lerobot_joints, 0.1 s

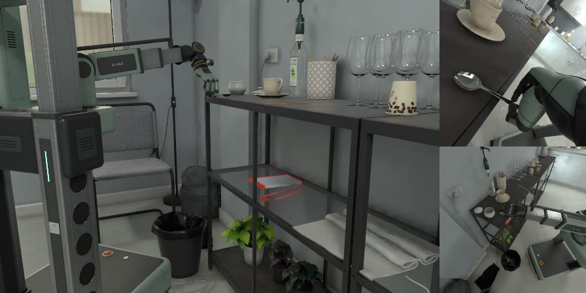R joints 23 98 82 89 -37 -104 95, 519 -319 916, 0 0 -100, -58 -82 0, 0, tips 17 36 107, 19 55 109, 7 45 64, -10 42 57. Torso joints 532. Camera -914 -947 1022, 91 37 -20, 38 -93 -1
{"j1.pos": 23.0, "j2.pos": 97.8, "j3.pos": 82.2, "j4.pos": 89.1, "j5.pos": -37.1, "j6.pos": -103.7, "j7.pos": 95.1, "grip.pos": 0, "thumb_x.pos": 17.5, "thumb_y.pos": 36.0, "thumb_z.pos": 107.2, "index_x.pos": 18.5, "index_y.pos": 55.2, "index_z.pos": 108.7, "middle_x.pos": 6.7, "middle_y.pos": 44.7, "middle_z.pos": 64.4, "ring_x.pos": -9.9, "ring_y.pos": 42.1, "ring_z.pos": 57.2, "t1.pos": 532.0}

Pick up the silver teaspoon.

{"j1.pos": 23.0, "j2.pos": 97.8, "j3.pos": 82.3, "j4.pos": 89.1, "j5.pos": -37.1, "j6.pos": -103.6, "j7.pos": 95.1, "grip.pos": 0, "thumb_x.pos": 17.5, "thumb_y.pos": 35.6, "thumb_z.pos": 106.5, "index_x.pos": 18.5, "index_y.pos": 57.2, "index_z.pos": 108.7, "middle_x.pos": 6.6, "middle_y.pos": 44.8, "middle_z.pos": 64.5, "ring_x.pos": -9.9, "ring_y.pos": 41.3, "ring_z.pos": 57.8, "t1.pos": 532.0}
